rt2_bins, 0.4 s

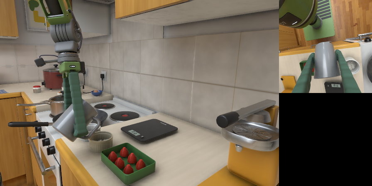R 412 196 105, -4 -20 -98, 3 98 -20, 96. Camera 227 -391 351, 60 77 -21, 79 -61 1

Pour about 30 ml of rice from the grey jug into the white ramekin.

0 135 148 142 134 78 128 97
